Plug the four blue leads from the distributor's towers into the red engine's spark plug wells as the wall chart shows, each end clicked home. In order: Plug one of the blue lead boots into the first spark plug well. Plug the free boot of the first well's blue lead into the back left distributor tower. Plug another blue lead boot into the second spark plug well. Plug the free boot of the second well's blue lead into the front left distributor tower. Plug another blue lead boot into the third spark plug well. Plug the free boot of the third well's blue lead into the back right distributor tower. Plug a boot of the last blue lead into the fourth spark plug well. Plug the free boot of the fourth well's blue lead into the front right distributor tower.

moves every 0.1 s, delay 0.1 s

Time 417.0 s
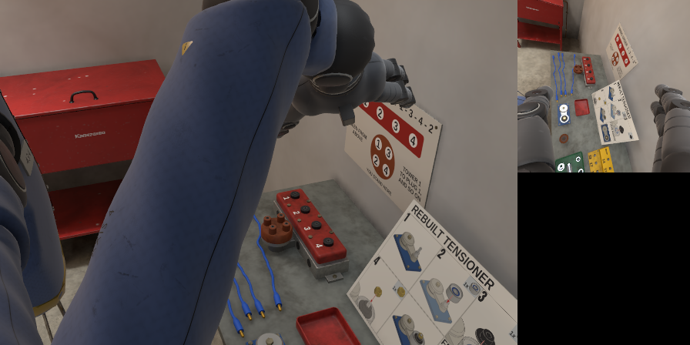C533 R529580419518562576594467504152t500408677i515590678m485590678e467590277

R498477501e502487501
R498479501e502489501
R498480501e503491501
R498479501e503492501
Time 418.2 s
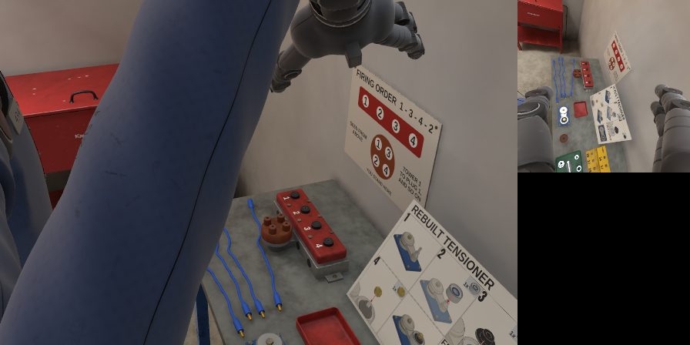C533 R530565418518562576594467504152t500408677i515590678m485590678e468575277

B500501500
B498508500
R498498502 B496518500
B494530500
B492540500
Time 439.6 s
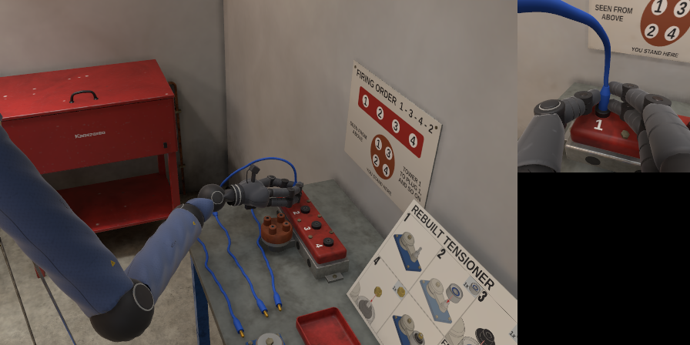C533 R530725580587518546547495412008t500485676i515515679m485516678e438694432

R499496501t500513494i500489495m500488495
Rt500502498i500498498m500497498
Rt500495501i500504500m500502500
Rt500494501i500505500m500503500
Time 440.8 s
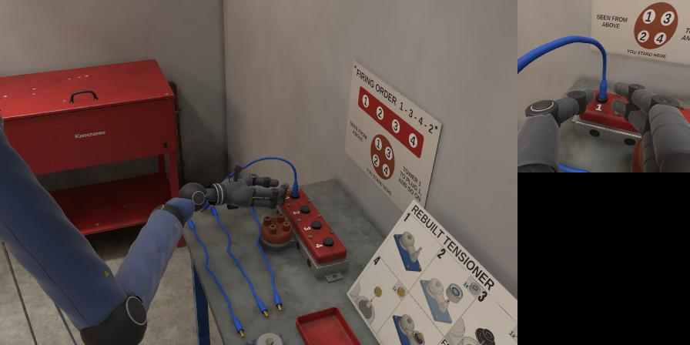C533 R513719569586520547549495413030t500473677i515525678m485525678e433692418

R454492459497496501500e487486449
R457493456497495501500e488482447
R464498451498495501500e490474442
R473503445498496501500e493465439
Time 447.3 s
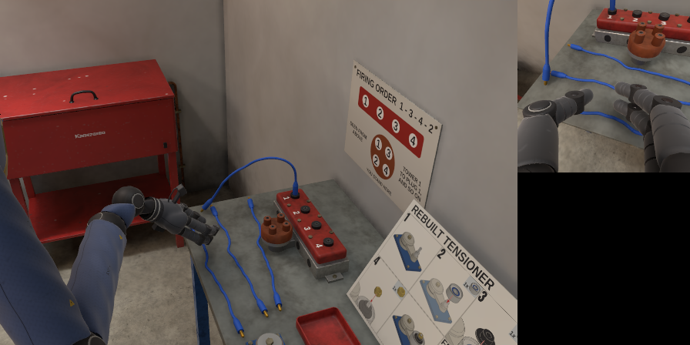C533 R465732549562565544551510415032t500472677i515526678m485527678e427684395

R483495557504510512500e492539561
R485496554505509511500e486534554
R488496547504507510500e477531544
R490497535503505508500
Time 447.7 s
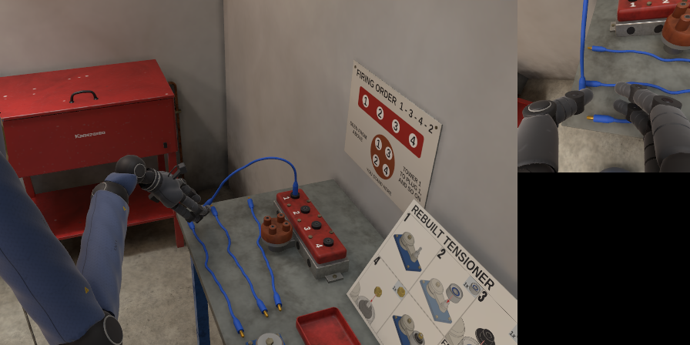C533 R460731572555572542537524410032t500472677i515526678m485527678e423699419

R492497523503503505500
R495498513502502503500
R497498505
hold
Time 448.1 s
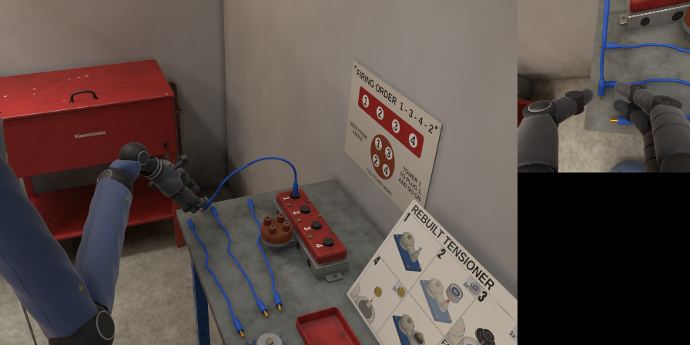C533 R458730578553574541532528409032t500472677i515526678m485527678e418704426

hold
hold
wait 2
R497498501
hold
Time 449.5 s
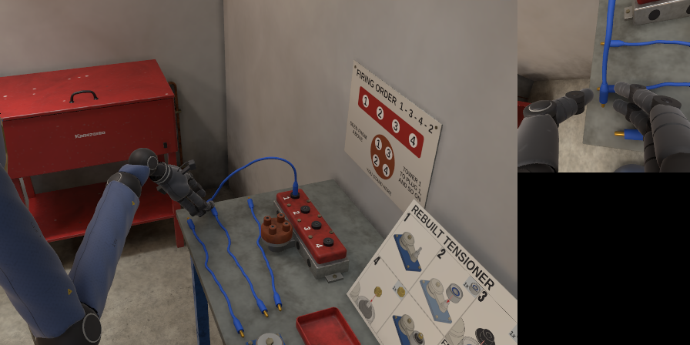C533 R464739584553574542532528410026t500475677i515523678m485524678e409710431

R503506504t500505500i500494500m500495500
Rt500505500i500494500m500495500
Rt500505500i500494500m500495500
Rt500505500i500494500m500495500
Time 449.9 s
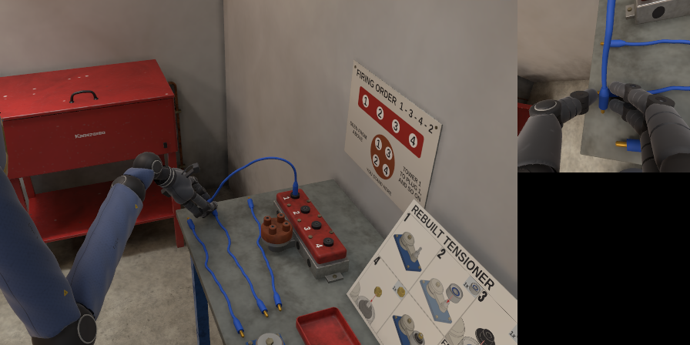C533 R465741585553573542532528410014t500481677i515517678m485518678e407710432

Rt500505500i500494500m500495500
Rt500501500i500498500m500495500
Rt500505498i500496498m500496499
R499498501t500511495i500492496m500493497
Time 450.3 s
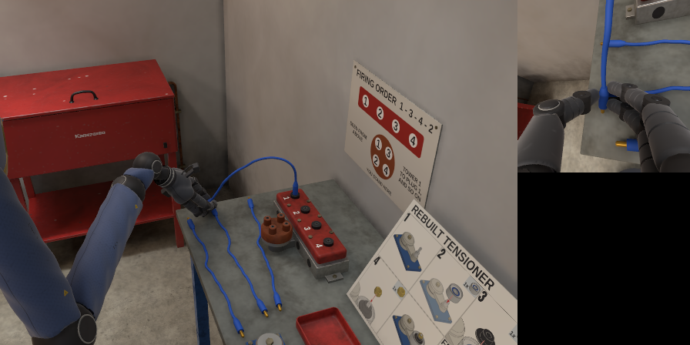C533 R465741585553573542533528410010t500482677i515514679m485516679e407710432

R499491501t500516493i500488495m500490495
R498484501i500489495
R498482500t500515494i500488495m500489495e503500501
R499484500m500489496e502500501
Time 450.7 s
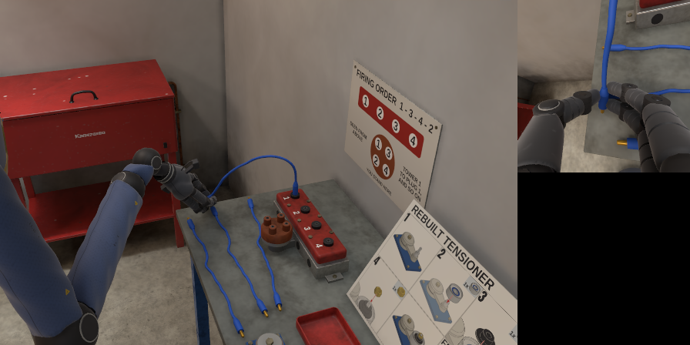C533 R465737585553573542533528410008t500484676i515513678m485515678e408710432

R499489501e499500501
Re497501501
hold
hold
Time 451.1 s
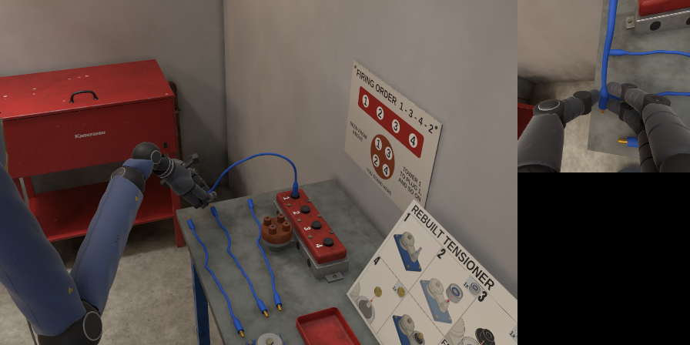C533 R465733585553573542533528410008t500484676i515513678m485515678e410709433

hold
hold
hold
R499499500
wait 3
R498489501
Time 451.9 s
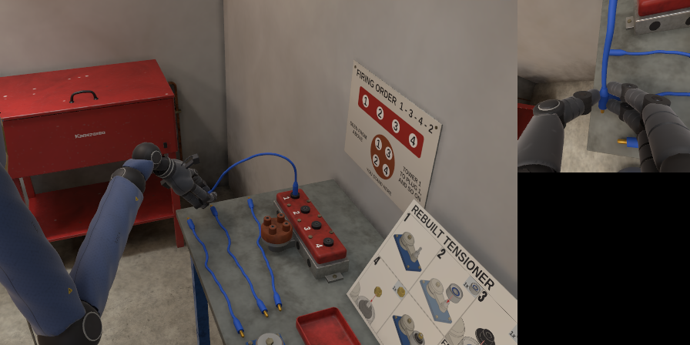C533 R465733585553573542533528410008t500484676i515513678m485515678e410710433

R500480499e507497500
R509476493499500496500e525487492
R519478485499500492500
R530481476498500488500e542471478
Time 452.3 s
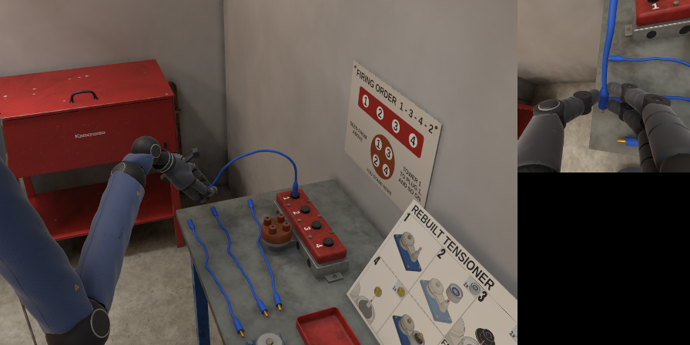C533 R467727583555572542533527410008t500484676i515513678m485515678e417706431

R537482470498499485500e543466473
R540482467498499483500
R543482465499499482500
R544483465499498482500e515473464
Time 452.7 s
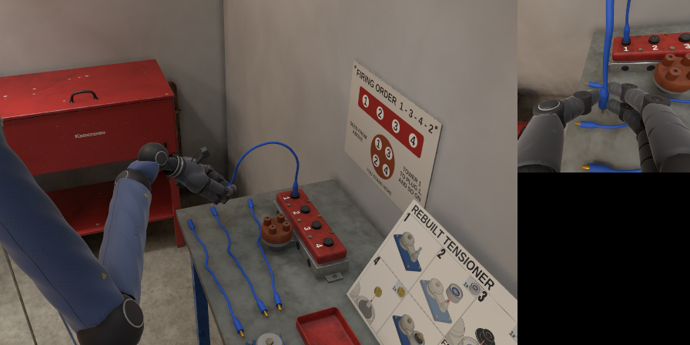C533 R485718569570558541540516410008t500484676i515513678m485515678e438689417

R543483465499498481500e511473463
R542483466500498482500e509472463
R539486470500497484500e507474466
R534492479500498487500e506480475
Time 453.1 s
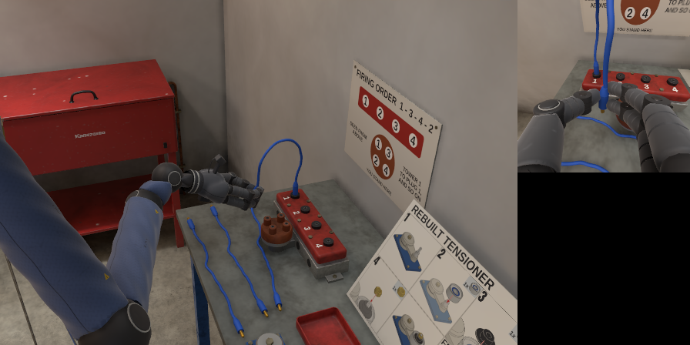C533 R504711554581539543545504411008t500484676i515513678m485515678e442677402

R528500490500498491500
R520506500
R512509505
R505505504
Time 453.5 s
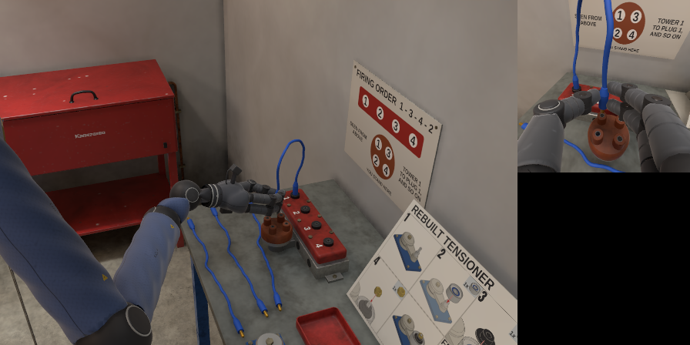C533 R516712550584530545548498412008t500484676i515513678m485515678e443675400

hold
hold
hold
R499505501t500517493i500486495m500487495
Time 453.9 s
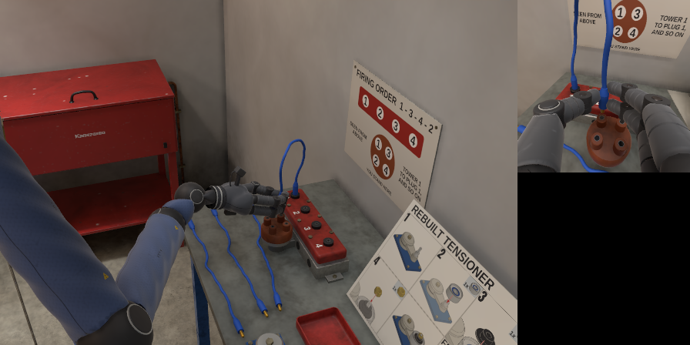C533 R517713550584530545548499412008t500484676i515513678m485515678e443675400

R499510502t500519492i500485494m500486494
R499511501500501501500m500485494
R499509500i500484493
R499508500500500500500e501499500
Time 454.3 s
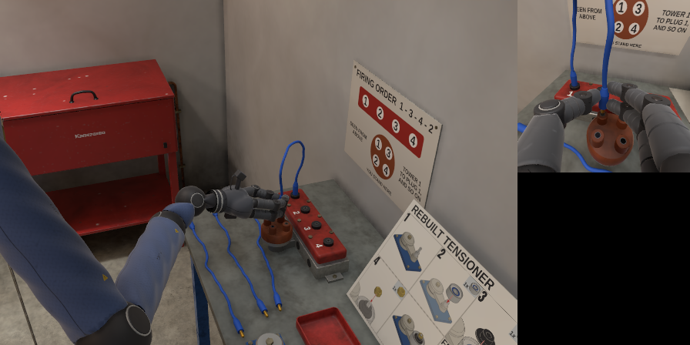C533 R517717551584531544547499412007t500484676i515514678m485515678e442677401

R498508501e502499500
R499510501
R498512500
R498511500
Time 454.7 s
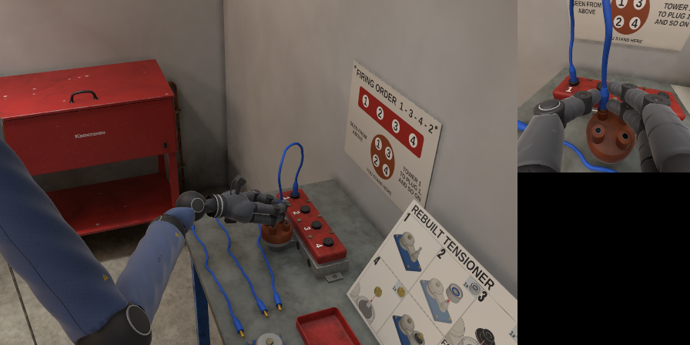C533 R517720551584531545547499412007t500484676i515513678m485515678e442677402

R499513501
R499510501
hold
hold
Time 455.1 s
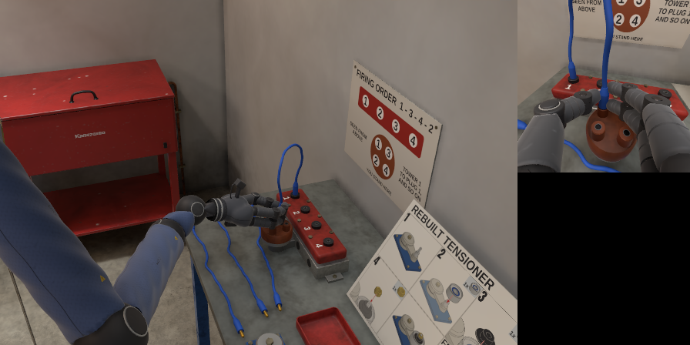C533 R517722550584530545547499412007t500484676i515514678m485515678e441678402

R499503501
R499498501
R499498501t500513494i500489495m500490495
Rt500503498i500499498m500498498
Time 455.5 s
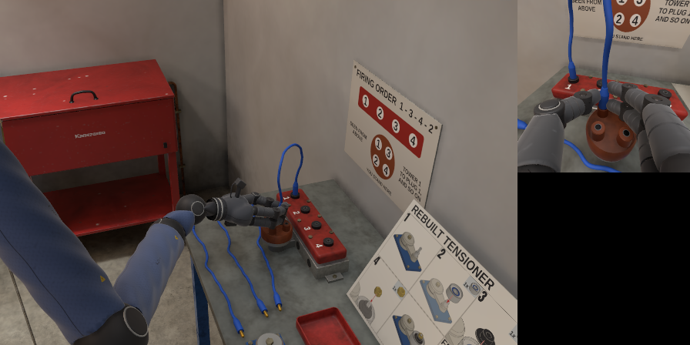C533 R517722550584531545547499412007t500484676i515514678m485515678e441678402

Rt500496500i500505500m500504500
Rt500495500i500506500
Rt500495501m500504501
R497497500t500494501i500505500m500505500
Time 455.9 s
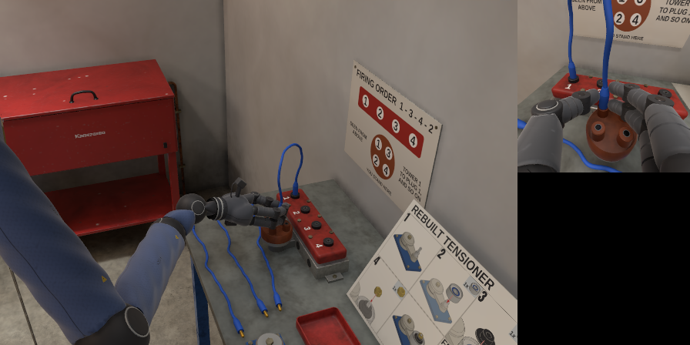C533 R517722551584531545547499412015t500480676i515518678m485518678e441678402

R490493496t500496500m500503500e500495494
R482490491t500498500e498494488
R475487486500498500500e496490479
R473487482499495501500e495483469
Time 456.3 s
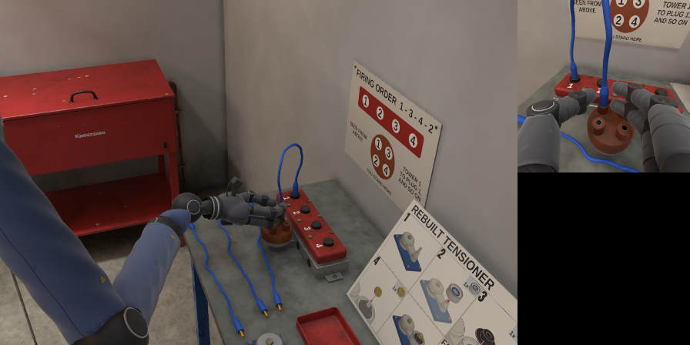C533 R512719548584531545548499412023t500476676i515522678m485522678e440676397

R481492481498489503500e494471456
R492500481497484504500e499457449
R498505480496479505500
R500508479495476506500
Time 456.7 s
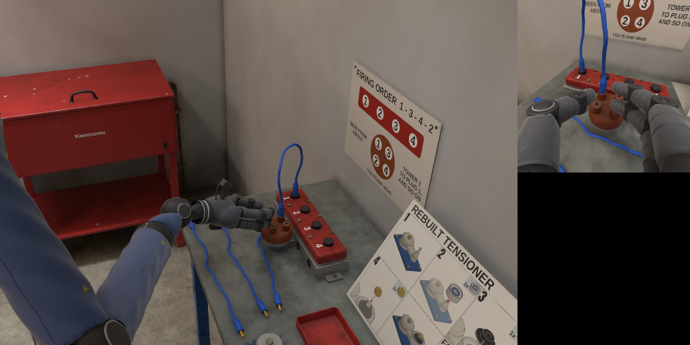C533 R506717540574536557562498422023t500476676i515522678m485522678e440660379

R502509476494473507500
R501509475492471507500
R501509474491470506500
R502509473490470506500
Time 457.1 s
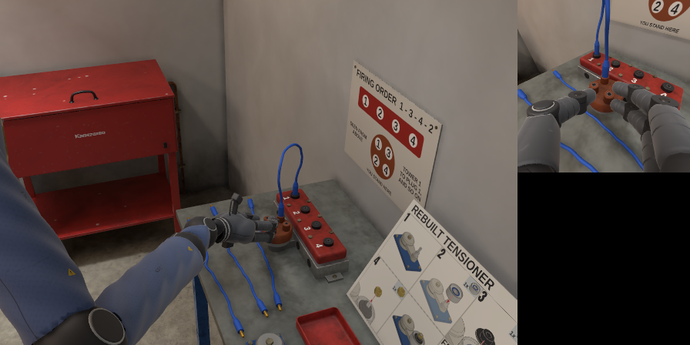C533 R506722531545547576587498451023t500476676i515522678m485522678e444637366

R503508473488471506500
R503507472486472505500e520471505
R502507472483473504500
R502505471479476502500
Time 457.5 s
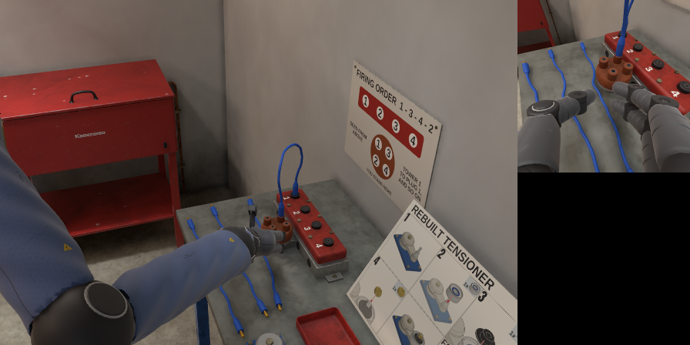C533 R505727520510562578599498489023t500476676i515522678m485522678e451625366

R501504471476479500500
R500502471474482498500
R499501471472485497500
R499500472470487495500e530488531
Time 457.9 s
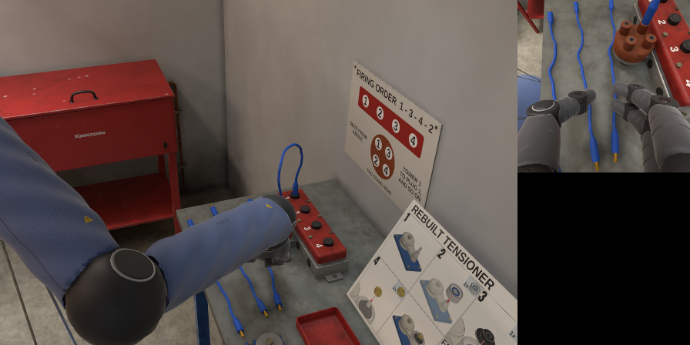C533 R505730506492584553598498518023t500476676i515522678m485522678e460620374

R499500472470489493500
R499500474471490492500
R499504477475492493500e525495535
R500511484481494494500e521496531
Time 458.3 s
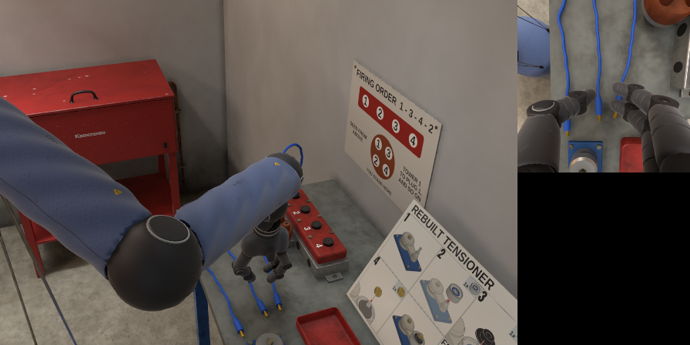C533 R505731495495598520595499532023t500476676i515522678m485522678e468617383

R500516490487496496500
R499519496
R499515499497499499500
R498507500
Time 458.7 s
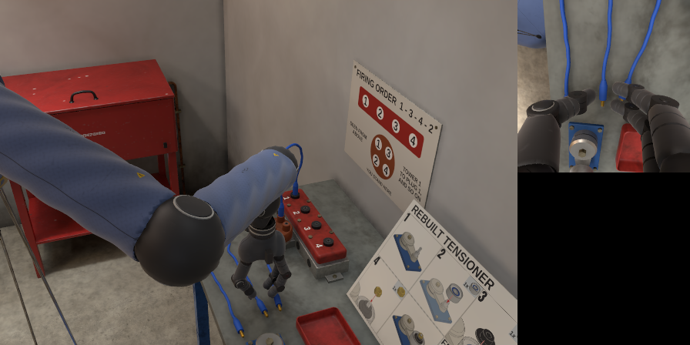C533 R505739489499600501593500538023t500476676i515522678m485522678e474618392

hold
hold
hold
R499504501
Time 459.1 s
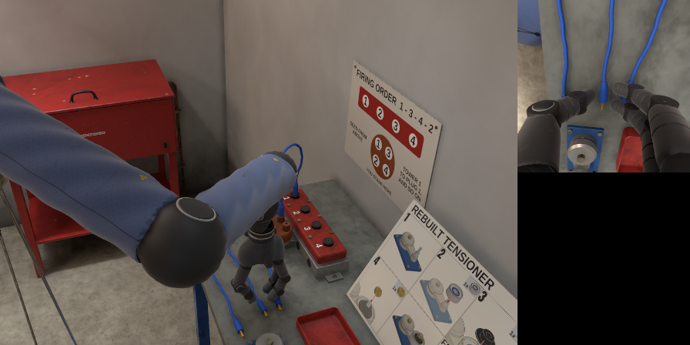C533 R505740489500600500592500538023t500476676i515522678m485522678e474618392

R499510500
R499512500
R499510500
R498507501
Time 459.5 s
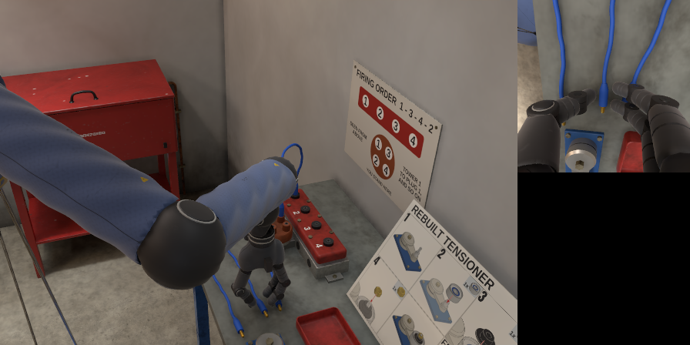C533 R505745489500600500592500538023t500476676i515522678m485522678e474621393

R498506500
hold
R499501500
Rt500504500i500496500m500496500
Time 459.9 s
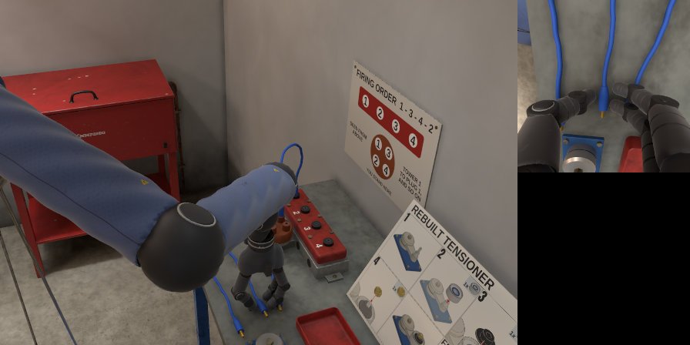C533 R505746489500600500593500538022t500477676i515522678m485521678e474621393

hold
Ri500496500
Rt500505500i500496500m500496500
Rt500505500i500496500m500496500
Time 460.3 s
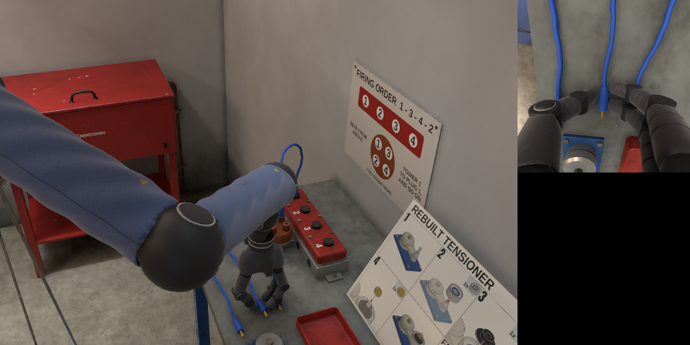C533 R505746489500600500593500538017t500479677i515519678m485517678e474621393

Ri500496500
Rt500505500i500496500m500501500
Rt500501500i500496500
Ri500496500
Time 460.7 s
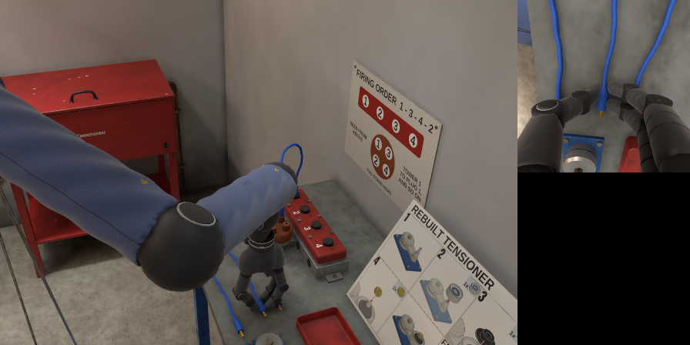C533 R505746489500600500593500538011t500481677i515515678m485515678e474621393

Rt500502499i500499500m500499500
Rt500508497i500497498m500495498
Rt500514495i500493497m500491497
Rt500516494i500491496m500489496
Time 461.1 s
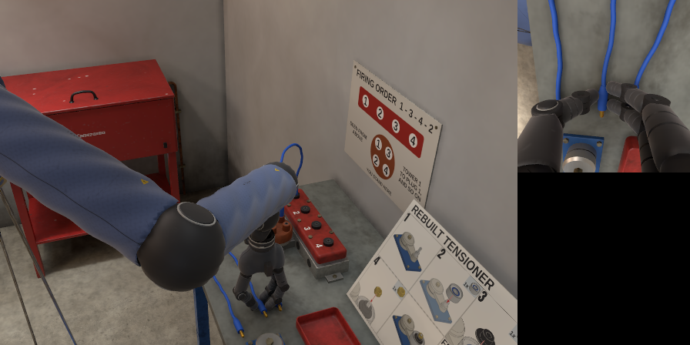C533 R505747489500600500593500538009t500482676i515513678m485515677e474621393

Ri500490496
hold
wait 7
R498497501
R498489501
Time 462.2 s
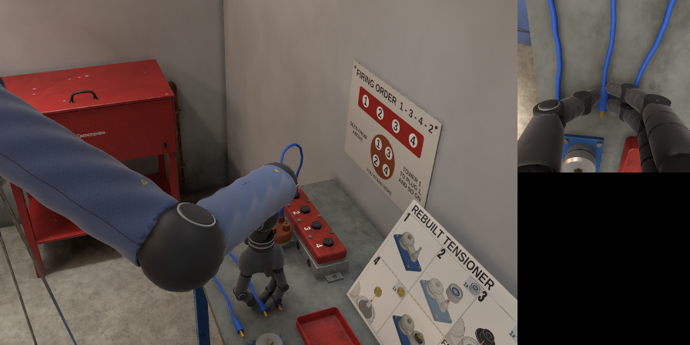C533 R505747489500600500593500538007t500484676i515513677m485515677e474621393

R499482501
R499480500
R498486500
R499493500
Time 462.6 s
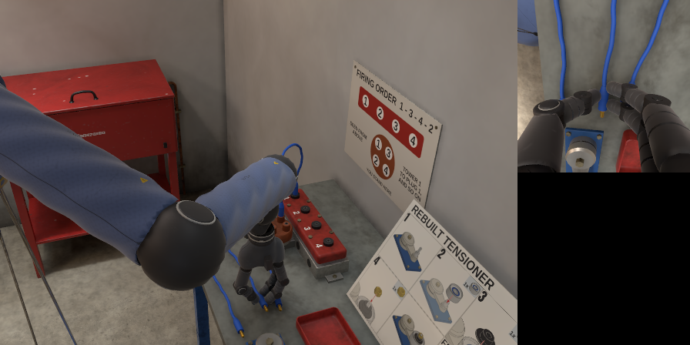C533 R505740489500600500592500538007t500484676i515513678m485515677e474619392

hold
hold
hold
R498493500502501495500
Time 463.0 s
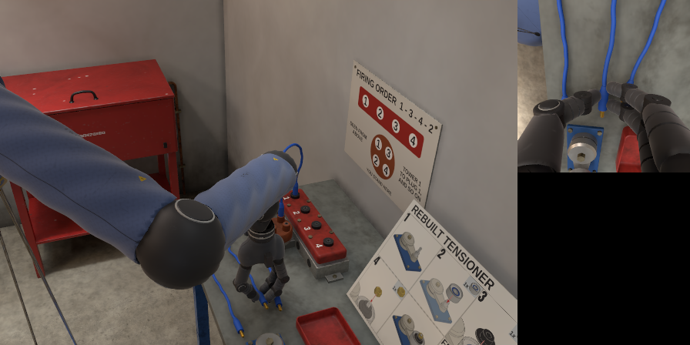C533 R505740489500600500592500538007t500484676i515513678m485515677e474619392

R499487501505501488500
R507480504508500480500e482490467
R516476508511499474500e477490462
R520476510512497474500e474492462
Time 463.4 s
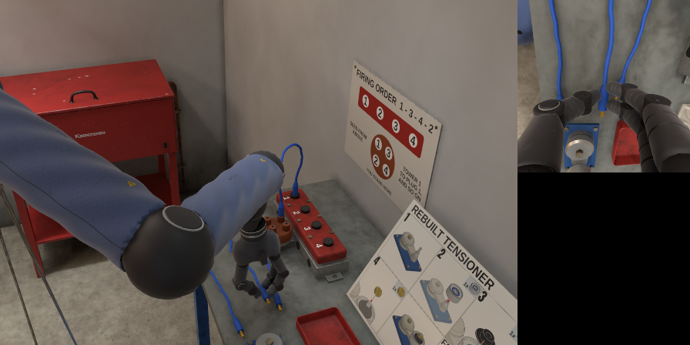C533 R508734490522597508590477537007t500484676i515513678m485515677e467615380

R520478510511495477500
R522480511511494478500
R520482512511493479500
R520483512511492480500e471507471
